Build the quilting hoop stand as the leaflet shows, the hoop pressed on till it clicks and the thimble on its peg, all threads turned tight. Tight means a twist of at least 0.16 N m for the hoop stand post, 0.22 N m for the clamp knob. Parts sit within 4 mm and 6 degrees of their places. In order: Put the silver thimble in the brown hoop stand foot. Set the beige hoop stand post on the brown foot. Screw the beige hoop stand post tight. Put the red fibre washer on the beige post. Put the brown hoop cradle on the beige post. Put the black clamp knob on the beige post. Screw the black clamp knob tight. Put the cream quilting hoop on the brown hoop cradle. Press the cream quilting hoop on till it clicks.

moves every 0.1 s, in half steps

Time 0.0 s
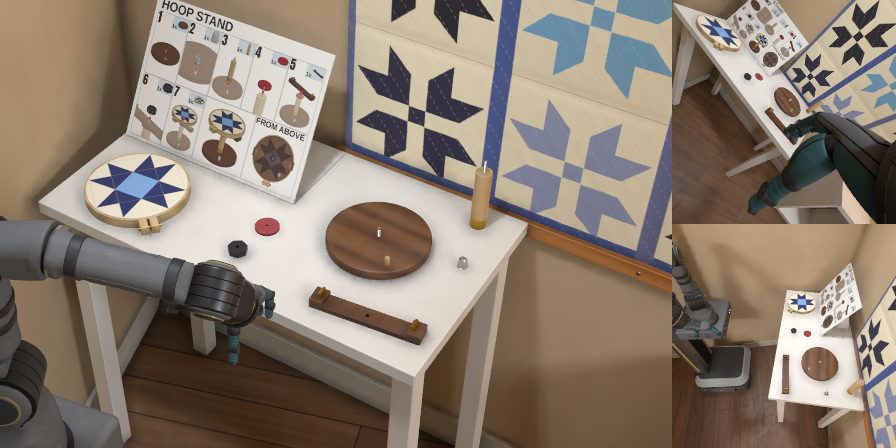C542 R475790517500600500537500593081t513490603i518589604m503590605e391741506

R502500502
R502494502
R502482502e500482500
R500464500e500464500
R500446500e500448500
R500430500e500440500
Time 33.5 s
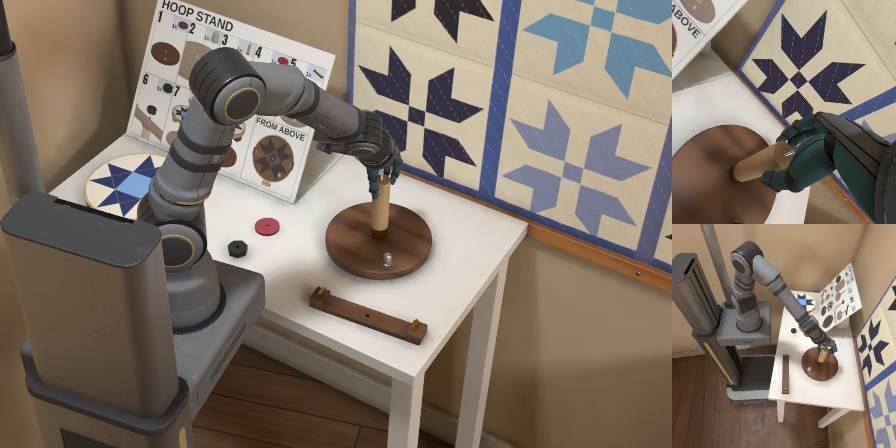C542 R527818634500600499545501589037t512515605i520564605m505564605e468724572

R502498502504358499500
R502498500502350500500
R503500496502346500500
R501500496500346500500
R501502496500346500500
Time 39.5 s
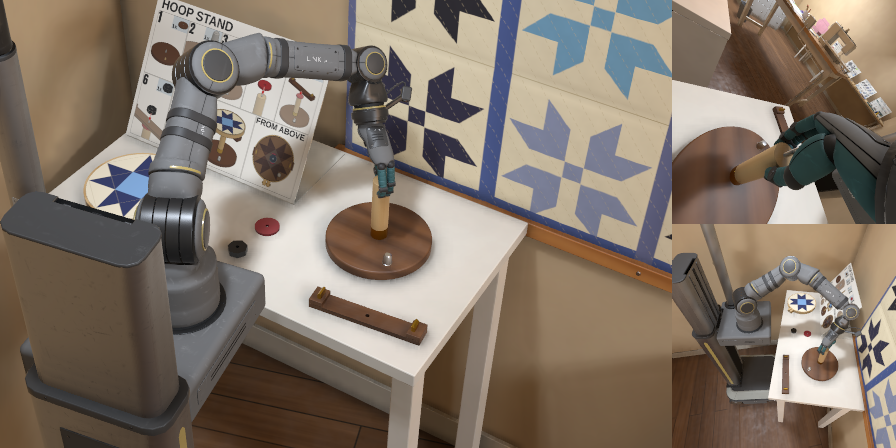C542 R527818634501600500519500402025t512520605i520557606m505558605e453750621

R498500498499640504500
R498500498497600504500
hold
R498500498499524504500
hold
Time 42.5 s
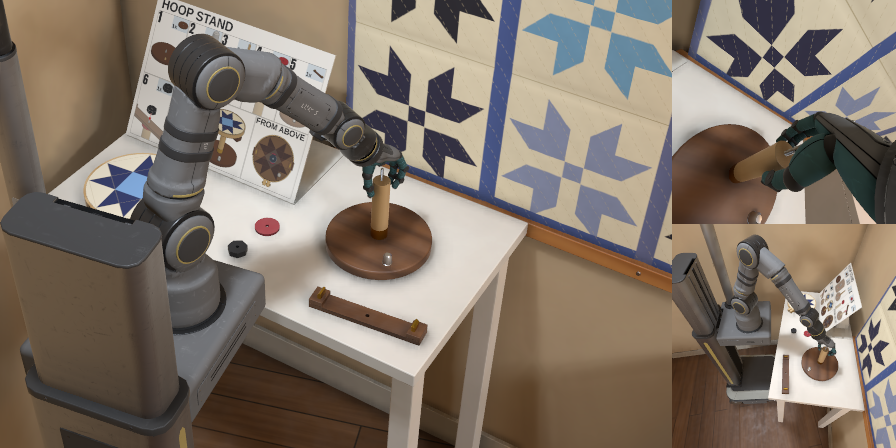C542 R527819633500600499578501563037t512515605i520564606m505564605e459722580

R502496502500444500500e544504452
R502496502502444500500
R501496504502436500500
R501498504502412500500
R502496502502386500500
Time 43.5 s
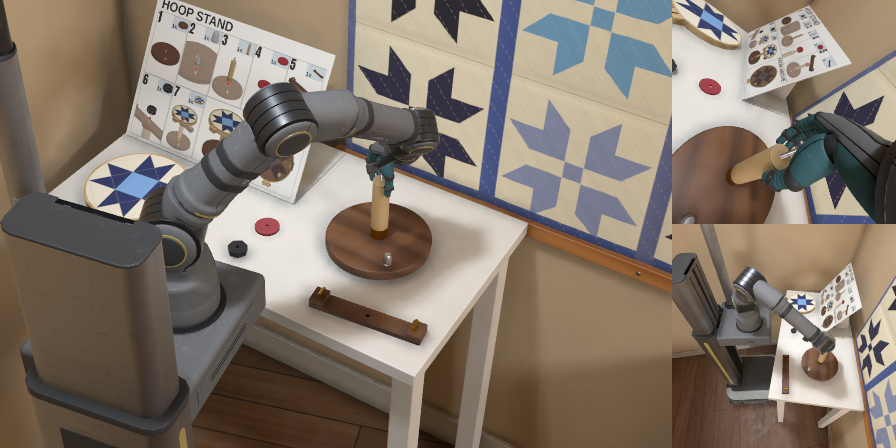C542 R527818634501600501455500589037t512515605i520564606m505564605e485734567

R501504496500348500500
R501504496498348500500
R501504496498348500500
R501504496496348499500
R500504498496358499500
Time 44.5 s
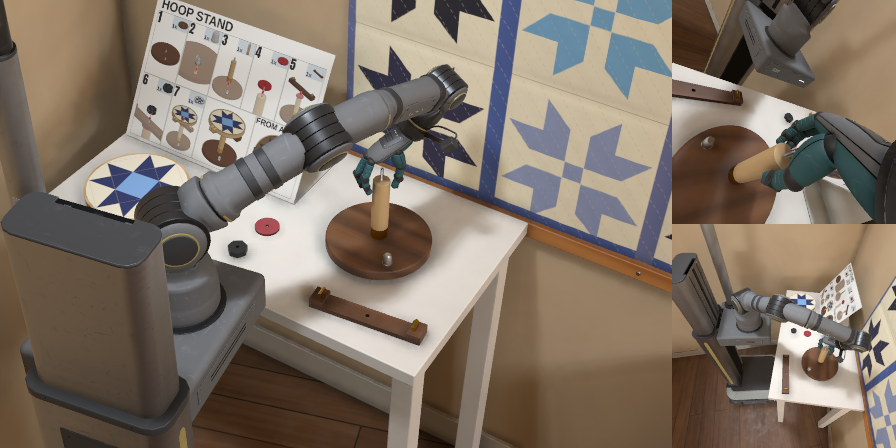C542 R527818634499600501403500476037t512515605i520564606m505564605e499757587

hold
Rt500504500i500496500m500497500
Rt500506500i500494500m500495500
R500500502500502500500i500494500
R500500502500504500500t500506500i500494500m500495500
R500500502500510500500t500500499i500498499m500495500
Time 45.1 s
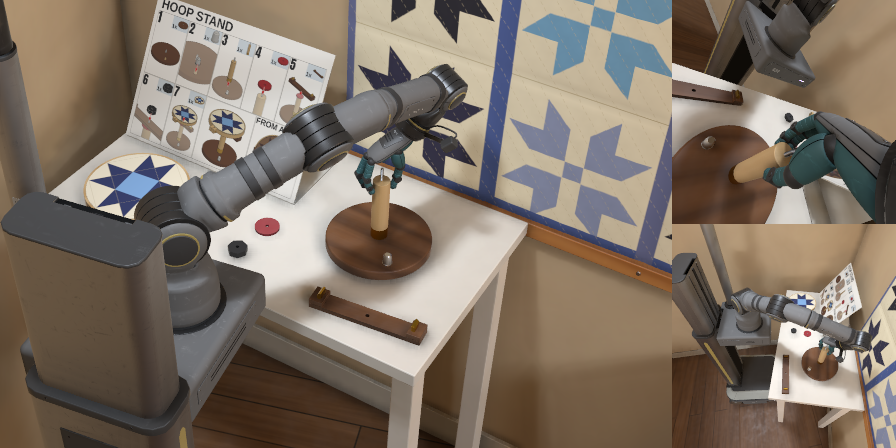C542 R527818634500600501403500477028t512519605i520559606m505560605e498757588

R500500500500518500500t501506499i500497499m500498500
R500500500500538500500t501514496i499493498m500496498
R500500500500564500500t502522494i499490498m500493497
R500500502500596500500t503522493i499489497m500491496
R500498502500622500500t503521494
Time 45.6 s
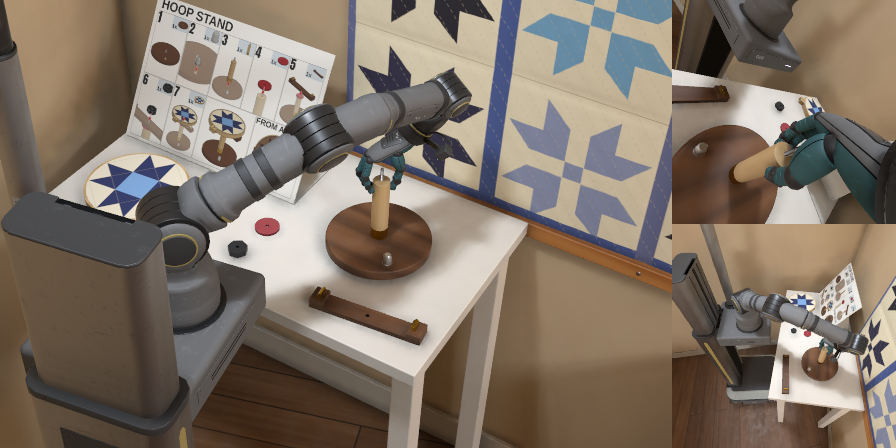C542 R527818634500600501400500503025t512520604i521558605m506558605e499754583

R500498502500640500500i498489497
R500498502500648500500
R500498500502652502500
R502498500502654502500
R502498500502654500500
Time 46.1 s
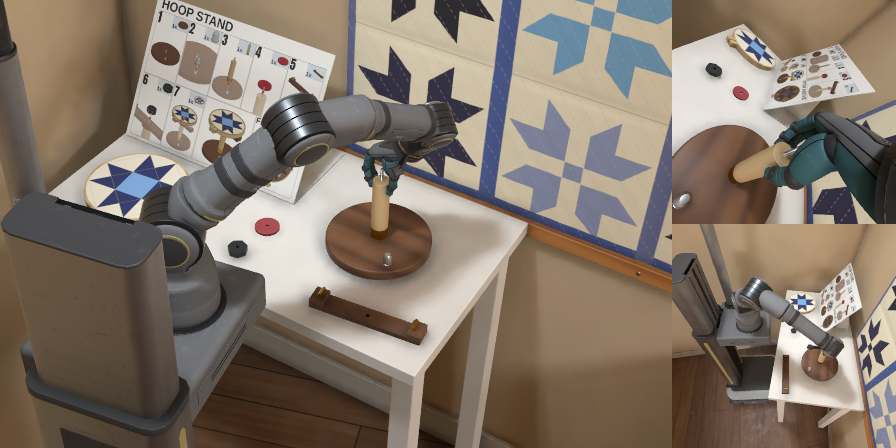C542 R527818634501600500442500582025t512520605i520557605m506557604e490738569

R502500500500654500500
R502500500500654500500
R502500500500648500500
R502500500500628500500
R502500500500602498500
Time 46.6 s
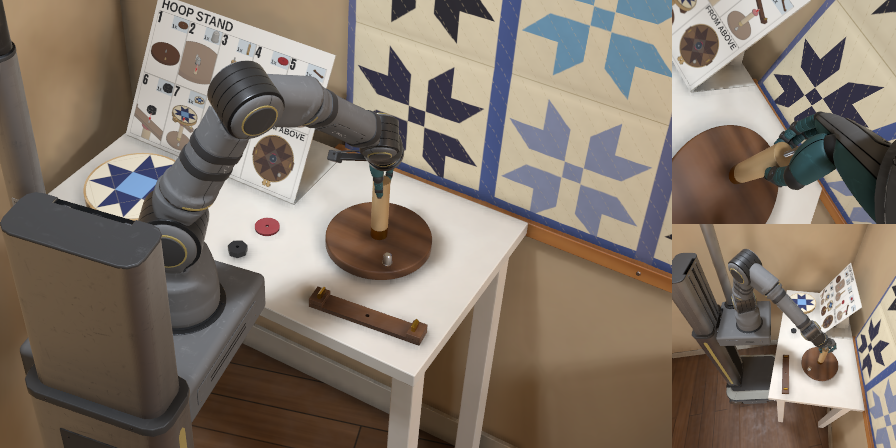C542 R527819634500600499534501594025t512520605i520557605m506557604e472725569

R502500500500582498500
R502500500500570498500
R500500500500566498500
R502500500500560498500
R502500502500558500500e449498555
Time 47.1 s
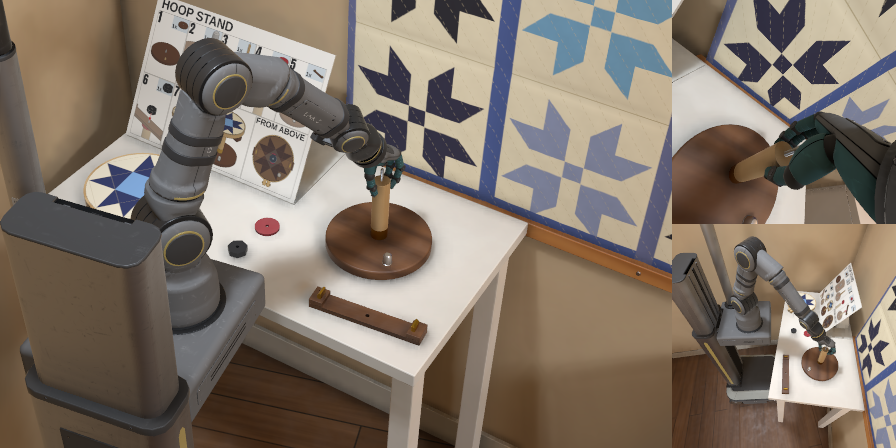C542 R527819634500600499574500567025t512520604i520558605m506558604e461722578

R502500502500554500500
R502500502500554500500t504521493
R502500500498554498500e454508557
R502500500496572499500
R504500501496598497500e441530590
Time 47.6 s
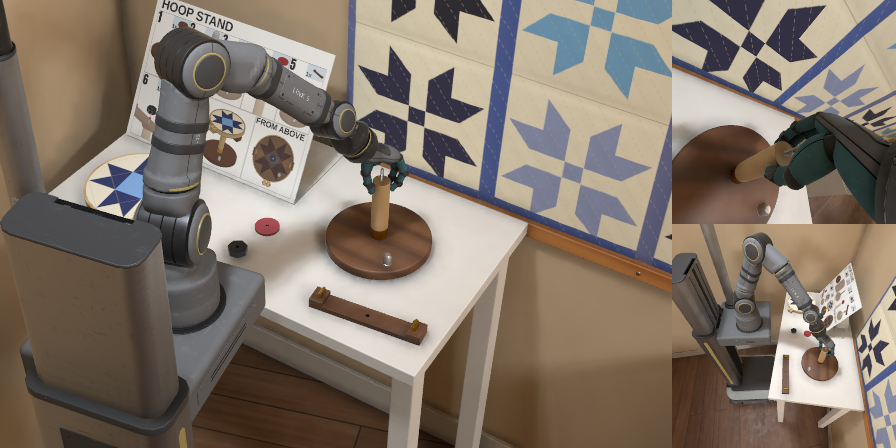C542 R527819634499600501593501536025t513521604i520558605m506558604e453723587

R504498501496624497500
R504498501497640495500
R502498500497648495500
R502498502496652497500
R500498502496654499500m499494498
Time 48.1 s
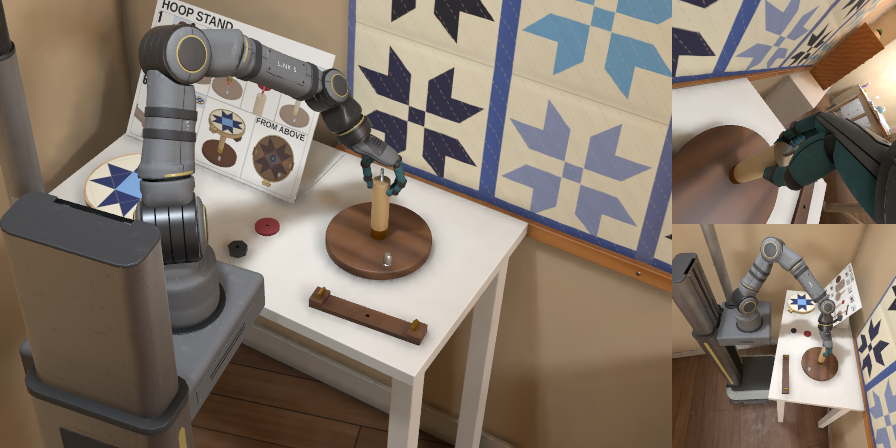C542 R527819633500600501589501454025t513519604i520557605m506557604e445733606

R500500502496654501500
R500500502498652502500
R500500500498652502500
R500500500498652502500
R500500500497652504500
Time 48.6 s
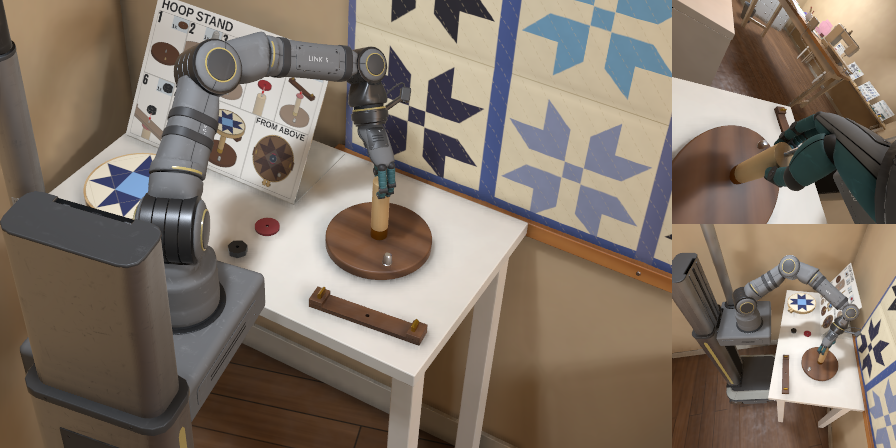C542 R527819634501600501511501401025t512520604i520557605m504557604e457750620

R500500500497624504500
R500500500497582504500
hold
R498498500500516502500
hold
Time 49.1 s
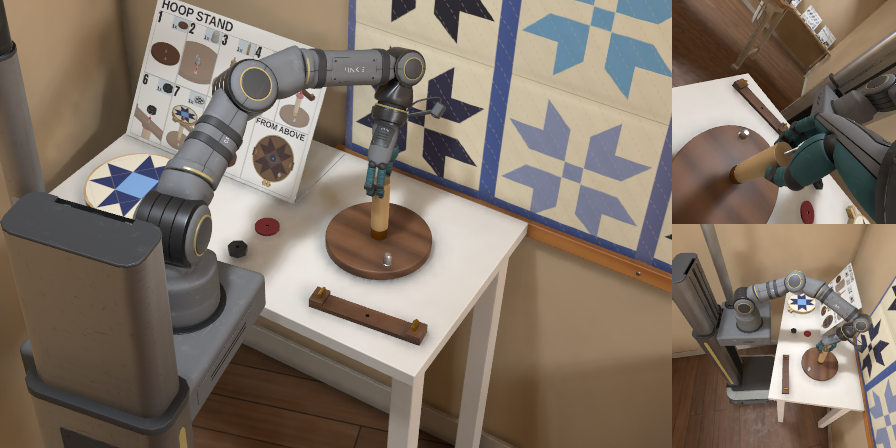C542 R527819634500600500458500409025t512520604i520558605m504558604e469758620

hold
Rt504520494
R500500498500494502500t502510498i499495499m500497499
R500500498500484502500t499500500i500501500m500501500
R502498498500460500500t500499500
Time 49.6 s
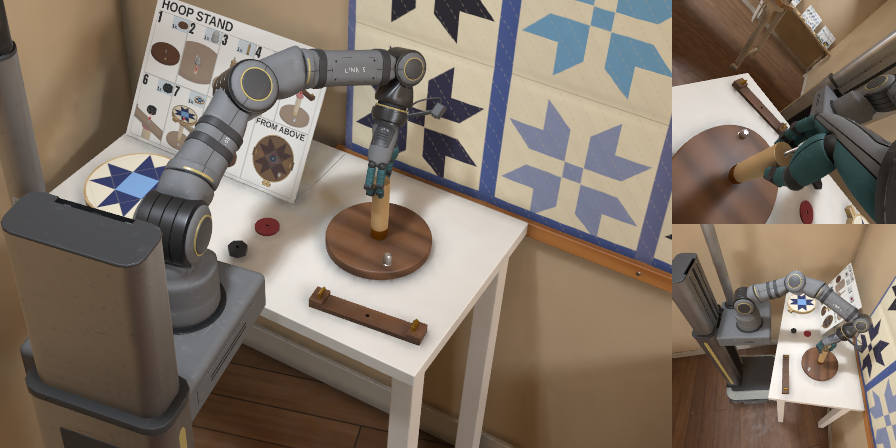C542 R527819634499600500459500409026t513519604i520558605m504558604e469758620

R502498498500432500500t500499500i500502500m500502500
R502498500500400500500t500499500i500502500m500502500
R500498500500376500500t500497500i500503500m500503500
R500498500500360500500t500495500i500504500m500505500
R500498498498350500500t500497500m501503501
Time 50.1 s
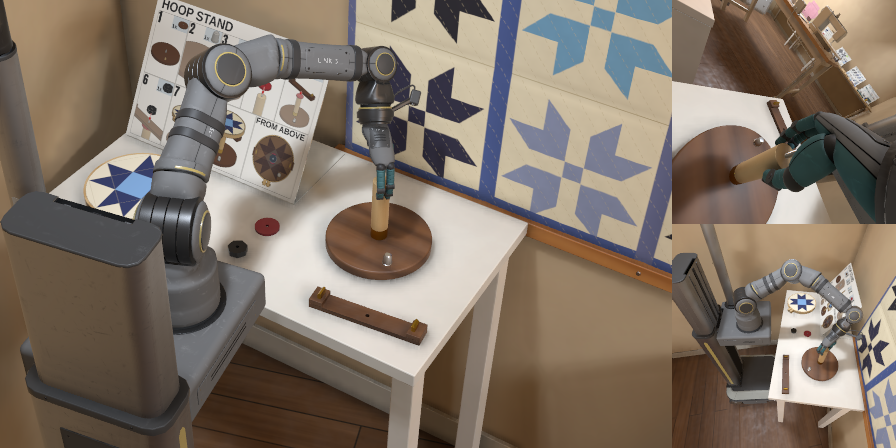C542 R527819634499600500507500400032t512516604i520561605m504561605e456750620

R500498498498346500500
R500498500498346498500
R500500502500346500500
R498500502500346500500
R498502502500346500500t500501500
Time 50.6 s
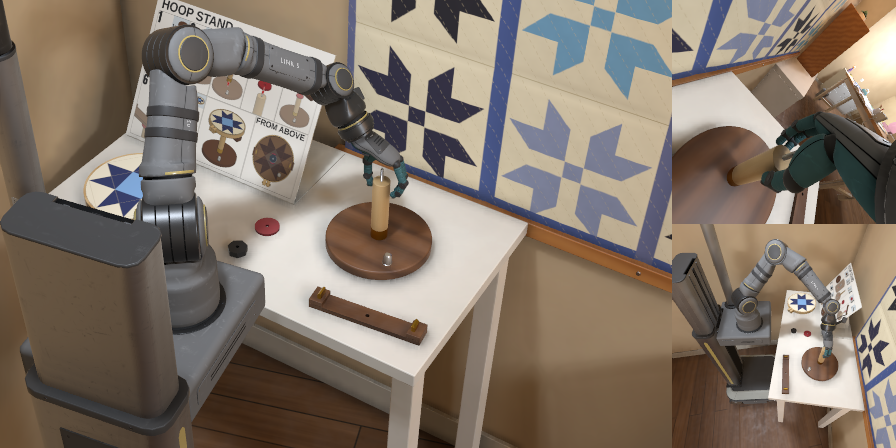C542 R528818633499600499591500458037t512514604i520564605m505564606e445733606

R498502502500350500500
R498502502502374500500
R500498502502402498500
R500496502502426498500
R502496502502438498500
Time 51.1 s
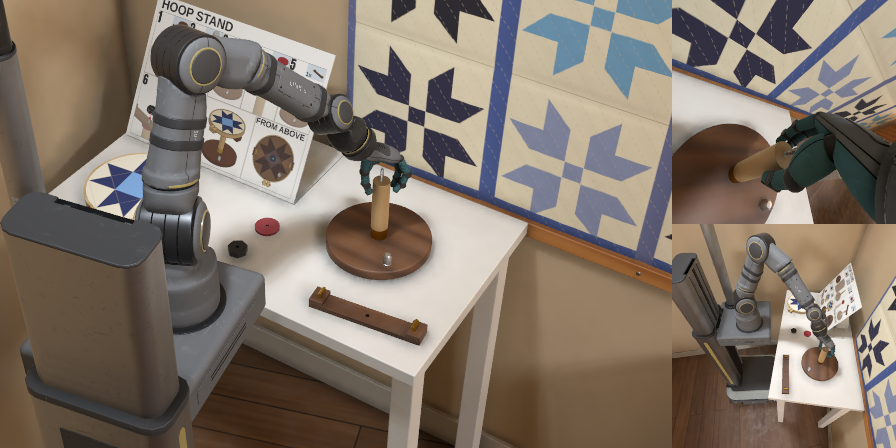C542 R527819634500600499594501534037t513515604i520564605m505564606e452723589

R502496500502444500500
R502496498502446500500e546494441
R502494498502446498500
R502496500500446498500
R502496502500444498500e545504448
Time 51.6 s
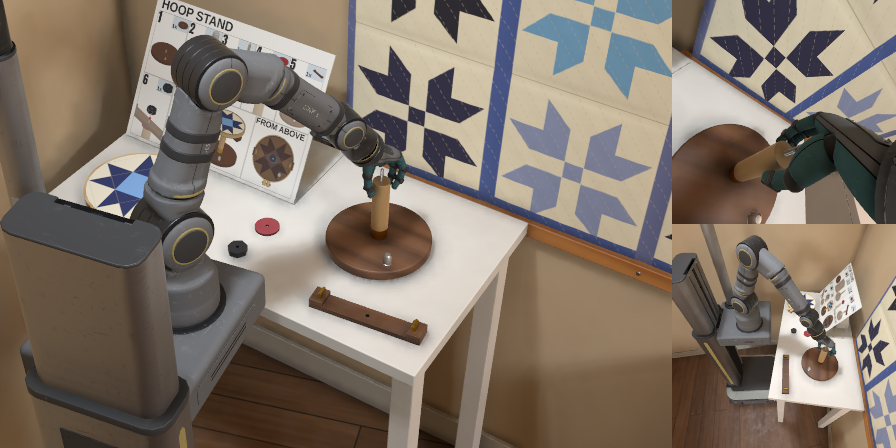C542 R527819633500600499576501565037t513515604i520564605m505564606e461722578

R502496502500444500500
R501496504502442500500
R502498502502422500500e556518456
R501498504502394500500
R502496502502370500500
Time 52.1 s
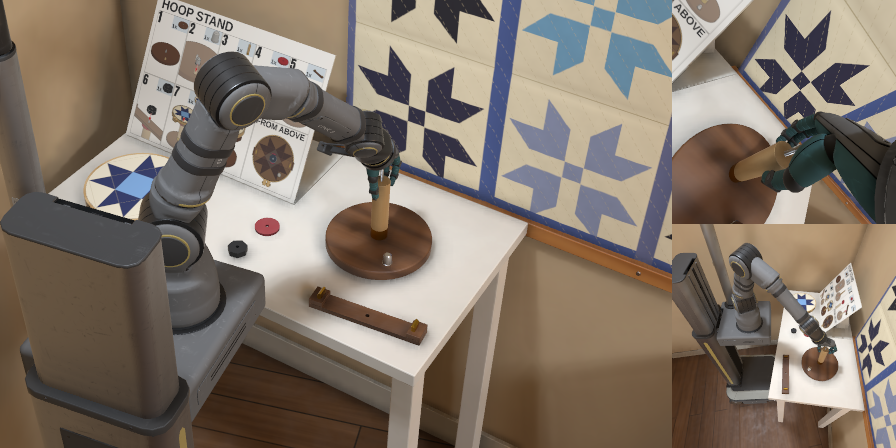C542 R527819634500600498542501591037t513515604i520564605m505564606e470724570

R502496502504354501500
R502498498504348501500
R503500496502346500500
R501502496500346500500
R501504496498348500500
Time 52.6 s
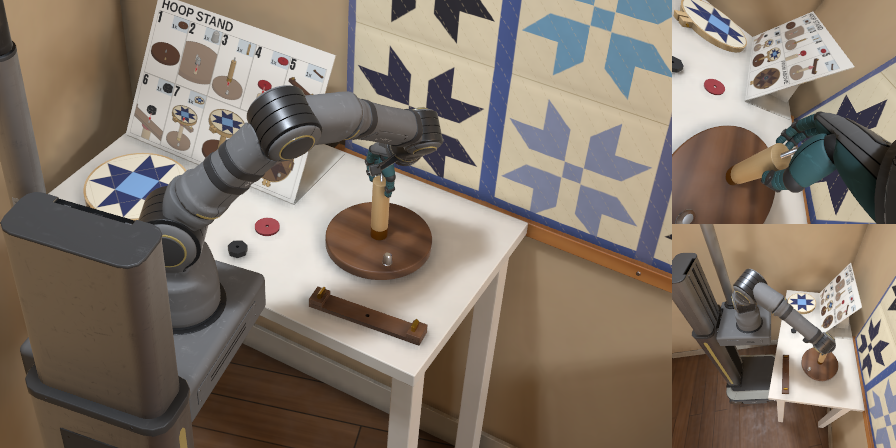C542 R527818634501600501451499587037t513515604i520564605m505564606e488737567

R501504496498348500500
R501504496498348500500
R501504496498348500500
R500504498496350499500
R500502500496382499500
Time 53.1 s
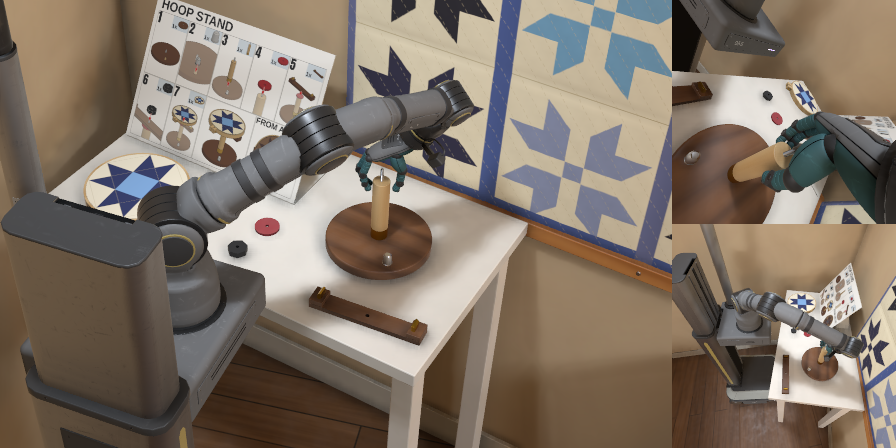C542 R527818634500600502400500509037t513515604i520564605m505564606e499753581

hold
R498500500496464499500
hold
hold
hold
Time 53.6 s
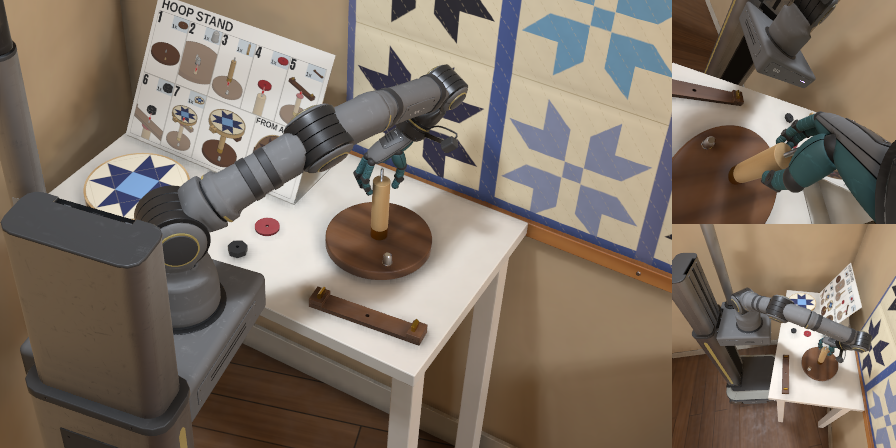C542 R527818634499600501403500476037t513515604i520564605m505564606e499757587

Rt500502500i500498500m500498500
R500500502500502500500t500505500i500495500m500494500
Rt500505500i500495500
R498500502500504500500t500505500i500495500m500494500
R498500500500510500500t500499500i500495500m500499500
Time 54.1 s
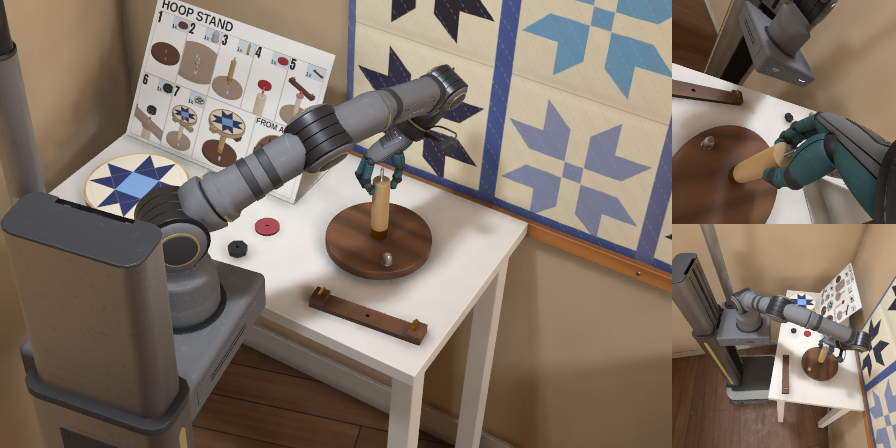C542 R527818634499600500403500477028t513518605i520559606m505559606e499757588

R500500500500518500500t500501500i500499500m500498499
R500500500500540500500t501509498i499497499m500495498
R502500502500564500500t502518496i499494498m500492497
R500500502500596500500t502519495i499492498m500492497
R500498500500622500500t502519495i499491498m499491497
